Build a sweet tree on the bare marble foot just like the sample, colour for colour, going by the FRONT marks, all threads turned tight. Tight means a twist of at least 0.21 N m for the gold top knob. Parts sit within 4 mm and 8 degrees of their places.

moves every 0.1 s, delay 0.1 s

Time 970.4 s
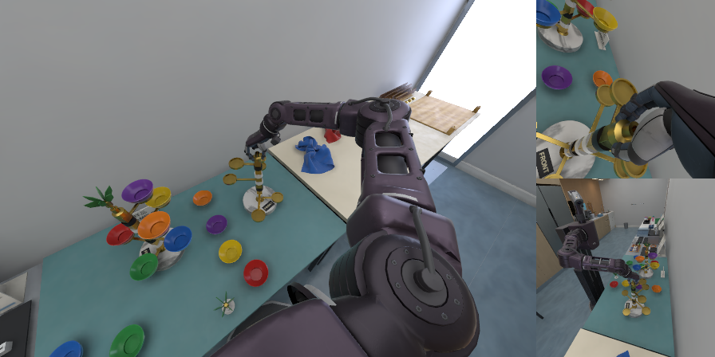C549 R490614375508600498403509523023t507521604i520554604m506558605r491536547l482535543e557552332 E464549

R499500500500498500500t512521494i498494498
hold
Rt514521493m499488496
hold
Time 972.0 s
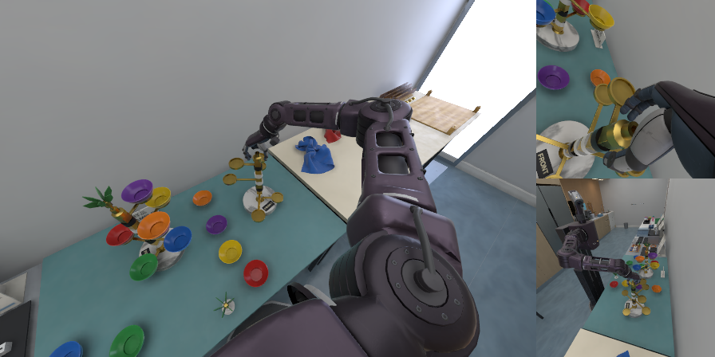C549 R489614375508600498403508523051t512507604i520571605m505570605r492535551l482533546e558552331 E464549

hold
Rr500500502l500500501
Rl500500501
Rr500500501l500500501
R500498499l501500501
R500494499r500499501
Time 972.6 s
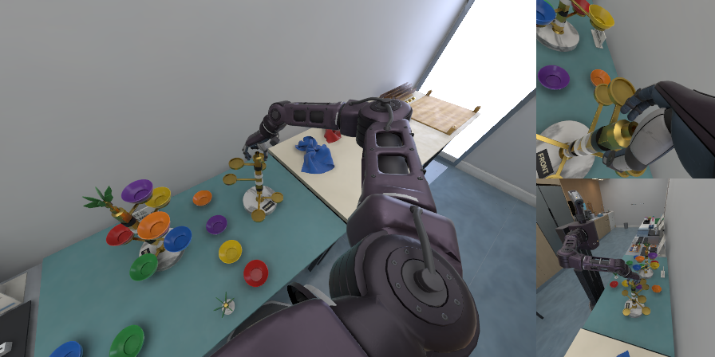C549 R489614375508600498403508523050t513508604i520571605m505570605r492535554l482533549e558552331 E464549

R500489498l501500501
R499483496500499500500
R497479493500498500500
R492482484500494499500
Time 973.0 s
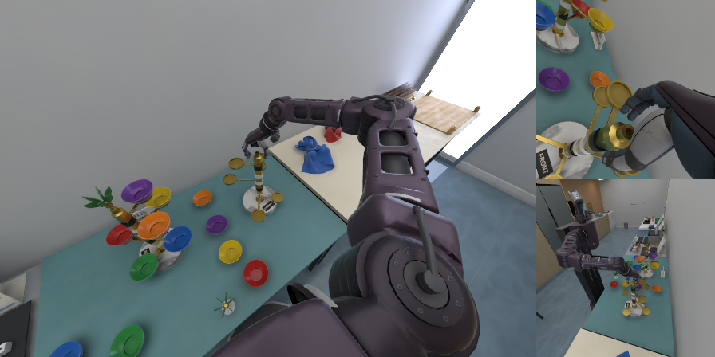C549 R489609374508600498403508522050t513508604i520571605m505570605r492534555l482533550e559550331 E464549

R488490474500490498500
R481505460500485497500
R476518450500481497500e492501503
R473528442499478497500e487503505
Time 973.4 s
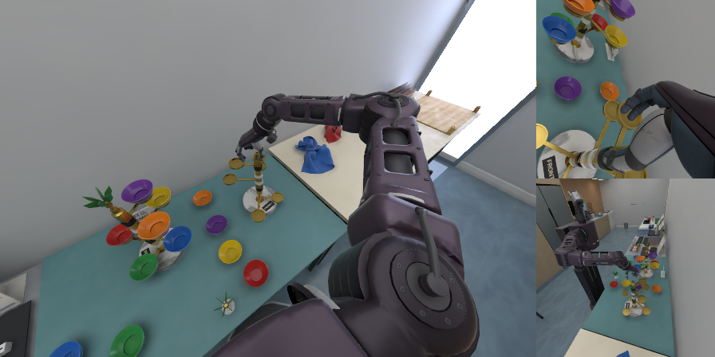C549 R483609362512599500401512506050t513508604i520571605m505570605r492534555l482533550e558549331 E464549

R472531440500476497500
R472533438500476496500
R472533438501476496500
R472533437501476496500
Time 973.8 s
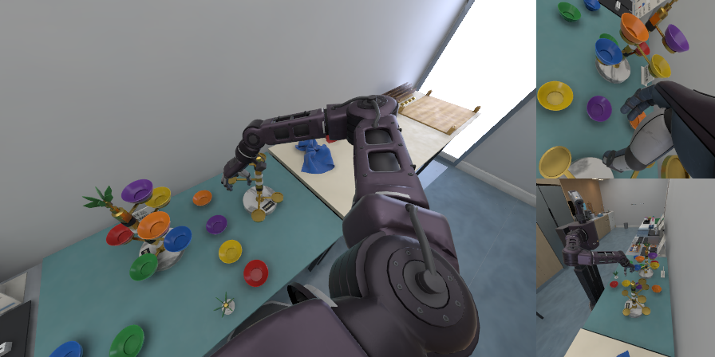C549 R474621340516599504404517476050t513508604i520571605m505570605r492534555l482533550e549552334 E464549

R471533437501475497500e457511508
R471533437501476497500e454512506
R472532438501476497500e449515503
R473532438501476497500
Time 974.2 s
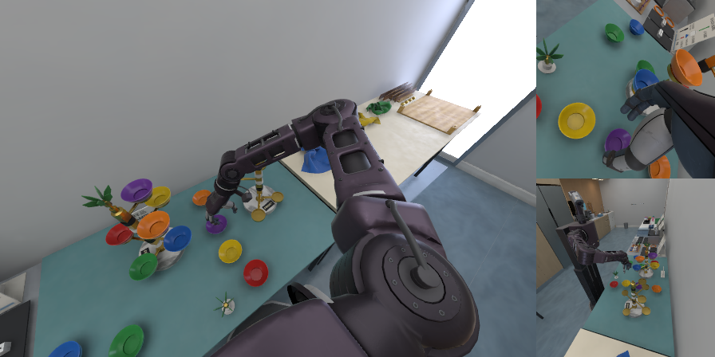C549 R463633317518598511417521448050t513508604i520571605m505570605r492534555l482533550e532557336 E464549

R472534438502476498500
R472533438503476498500
R472533437503476498500
R473533437503476498500e437525475
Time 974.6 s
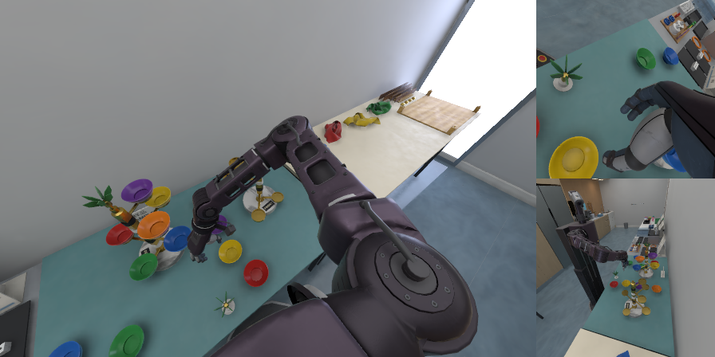C549 R455644297517597519435525428050t513508604i520571605m505570605r492534555l482533550e516563334 E464549

R473532438503476499500e443531469
R473533438503476499500e448537462
R473532439503476499500
R475529444503479499500
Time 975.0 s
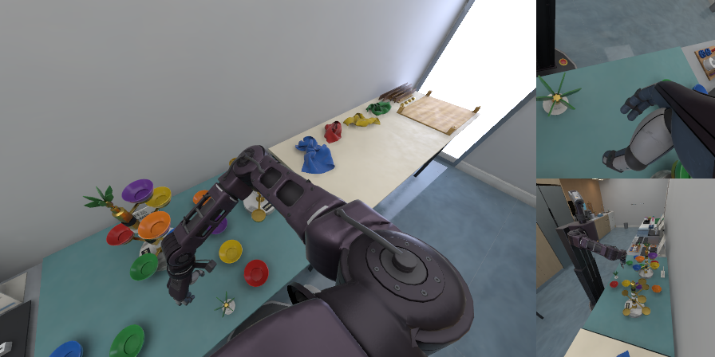C549 R445657275512596527461529413050t513508604i520571605m505570605r492534555l482533550e494575323 E464549

R479525451503481500500e469531457
R485519463502486500500e485531466
R490513475501490501500e494526475
R495506488e498514487
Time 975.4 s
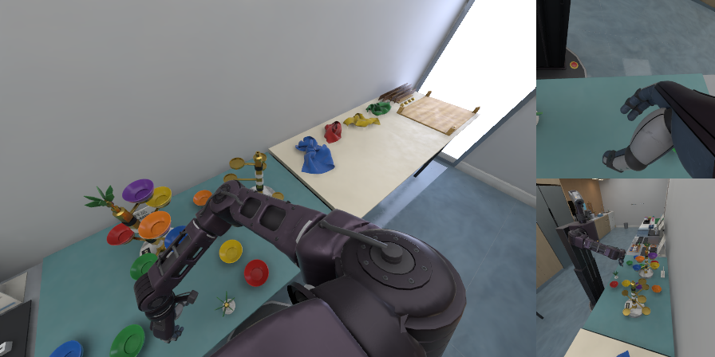C549 R437666259507595532482532407050t513508604i520571605m505570605r492534555l482533550e481587308 E464549

hold
hold
R500500500500500500500
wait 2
B502503505
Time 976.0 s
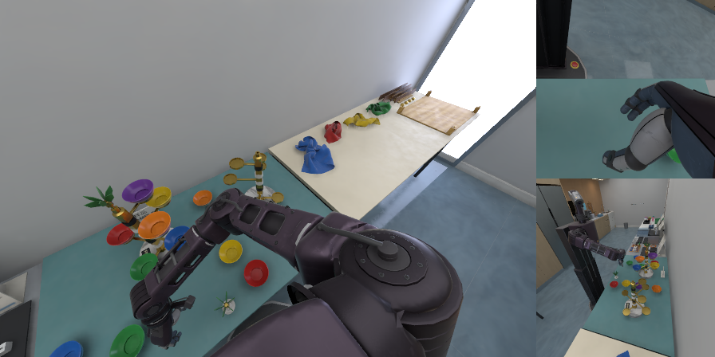C549 R436667257505595532484533407050t513508604i520571605m505570605r492534555l482533550e481591304 E464549

B507513518
R499500499 B513526536
B519538552
B523545562
